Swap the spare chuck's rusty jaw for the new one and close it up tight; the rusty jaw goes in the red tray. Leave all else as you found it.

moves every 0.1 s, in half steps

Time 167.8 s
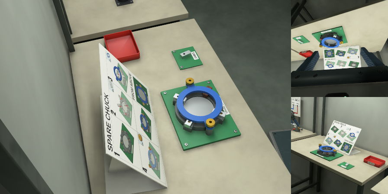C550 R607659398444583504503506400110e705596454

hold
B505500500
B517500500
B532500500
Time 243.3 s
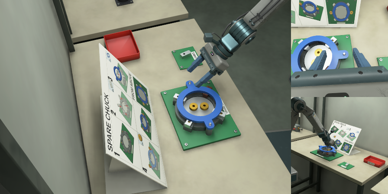C550 R529710442433572482474500597069e629604460

R489526498
R489534498500500498500
R491534498
R496528501e476510477
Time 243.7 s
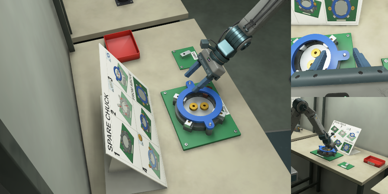C550 R527717442434573482474501597069e623607458

R498518500e485506479
R500510498e491504490
Re497500497
hold
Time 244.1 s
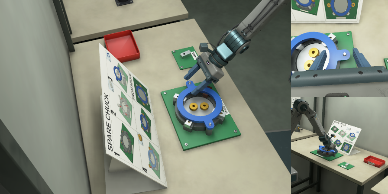C550 R527720442434573482474501597069e621608455

hold
R500500502500500500460
R500500502500500500460
R500500500502500500460
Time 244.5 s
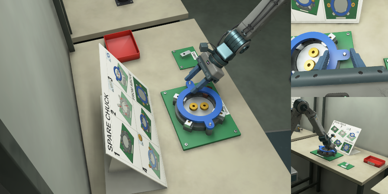C550 R527720442434573482474500597054e621608455

R500500500502500500490
R500500500500500500490
R500500500500500500490
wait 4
R500492500
R500484500
R500474498
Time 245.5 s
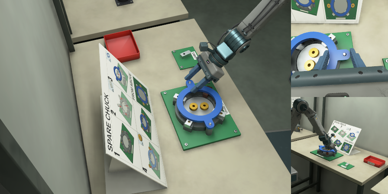C550 R527719442434573483474500597054e622607455

R499472502
R494468518498502500500
R483468539498506500500
R469478565498508500500
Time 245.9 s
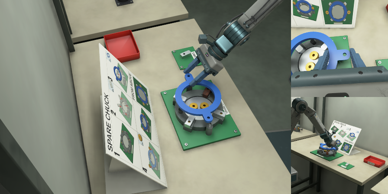C550 R526713444434573483475499597054e626606461

R457488587498510500500
R452494600498512500500
R451496603496514501500e488542595
R451498603496516501500e488542577
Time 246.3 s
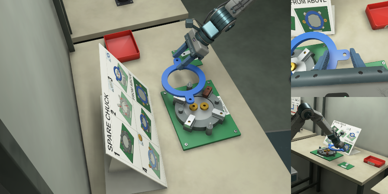C550 R515710467433573490485500599054e624614483

R452498598498516500500e487546571
R453498602499516502500e488550567
R452504600499516502500e484552560
R458524589498514500500e473548542
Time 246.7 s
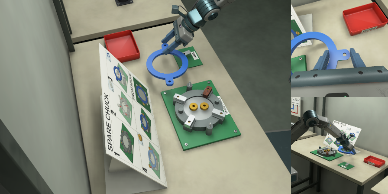C550 R504711489432573498497500600054e620624497

R464550573498514500500e462544520
R476574547500512500500
R487584524500510502500
R496570507
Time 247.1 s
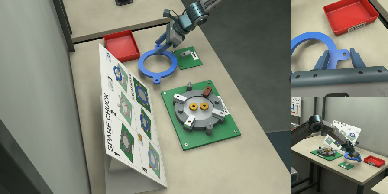C550 R498726501432573504506500600054e609631495

R500546498498502500500
R502526500
R501512498
hold
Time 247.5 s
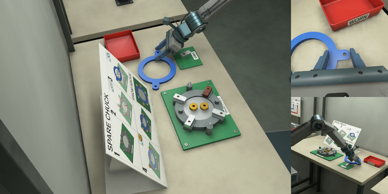C550 R497733501432573505507501600054e604633490

hold
hold
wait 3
R501500498
hold
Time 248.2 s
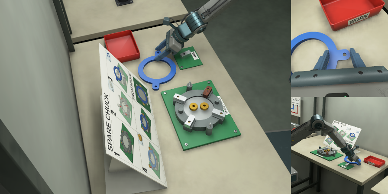C550 R497733501432573505507501600054e604632490

hold
hold
R500500500500500500516
hold
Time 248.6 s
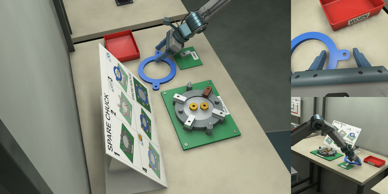C550 R497733500432573505507500600070e604632489

hold
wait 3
R501486498
R501466498500502498500
R507438494501510494500
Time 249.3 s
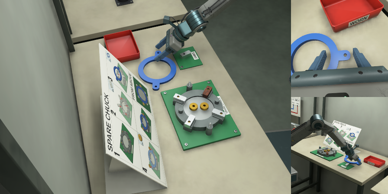C550 R498730500432573505508501600070e606632492

R513420485499516488500
R527420458499520486500
R544434438496524484493
R556460418497526486500
